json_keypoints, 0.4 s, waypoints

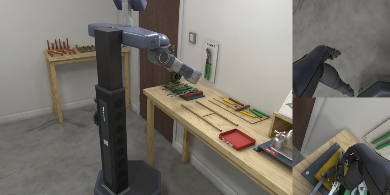R 517 26 894, 4 1 -100, 100 -1 4, 3, tips 15 34 106, 19 59 108, 7 45 63, -10 42 56, -22 42 51. L 107 469 495, -9 -47 -88, -15 -87 48, 96, tips 15 12 123, 21 -106 124, 4 -106 125, -13 -107 122, -28 -104 102. Base. Camera -947 -1185 1612, 63 66 -41, 72 -69 0
{"right": {"points": [512.5, 25.7, 1014.3, 506.0, 26.6, 893.9, 528.9, 26.3, 894.9], "thumb": [15.4, 33.8, 106.2], "index": [18.5, 58.8, 107.9], "middle": [6.6, 44.8, 63.1], "ring": [-10.1, 42.1, 56.3], "little": [-21.9, 41.8, 50.8]}, "left": {"points": [118.1, 525.2, 600.5, 98.9, 418.5, 523.0, 115.8, 518.8, 467.4], "thumb": [15.1, 12.0, 123.1], "index": [21.1, -105.7, 124.2], "middle": [4.0, -106.2, 125.3], "ring": [-12.5, -106.9, 121.5], "little": [-28.1, -104.4, 102.2]}, "base": [0.0, 0.0, 0.000]}

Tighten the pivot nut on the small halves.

{"right": {"points": [512.5, 25.3, 1010.7, 507.0, 27.1, 890.5, 525.6, 19.7, 891.2], "thumb": [20.5, 52.5, 95.0], "index": [22.4, 40.4, 95.6], "middle": [6.6, 44.8, 63.0], "ring": [-10.6, 41.6, 56.9], "little": [-21.5, 41.8, 50.7]}, "left": {"points": [118.2, 524.8, 600.8, 98.9, 418.2, 523.2, 115.9, 518.6, 467.7]}}
